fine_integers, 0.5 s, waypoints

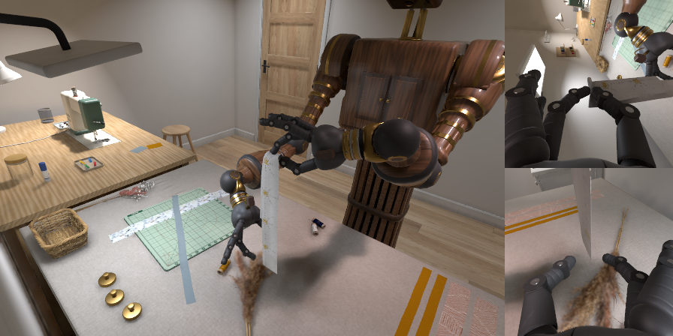R 710 -65 134, 32 82 -48, 93 -36 0, 41, tips 0 -30 145, 23 103 129, 0 29 147, -23 103 129. L 704 -36 437, 25 -91 -32, -6 31 -95, 0, tips 0 12 146, 23 -78 145, 0 -5 148, -23 -77 145. Camera 1168 295 687, -67 -59 -46, -67 74 3
71007,-6509,13401,-18925,-12991,-11271,4109,0,-2980,14473,2303,10256,12914,0,2899,14675,-2303,10251,12903,70433,-3600,43663,-2920,24074,-17226,0,0,1224,14570,2303,-7767,14532,0,-470,14778,-2303,-7739,14478

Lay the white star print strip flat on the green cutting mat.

71748,-4310,13235,-18708,-13023,-11270,4195,0,-3030,14482,2303,10240,12886,0,2951,14664,-2303,10263,12891,70407,-3600,43689,-2910,24073,-17230,0,0,-498,13796,2303,-7759,14538,0,2072,13351,-2303,-7817,14459
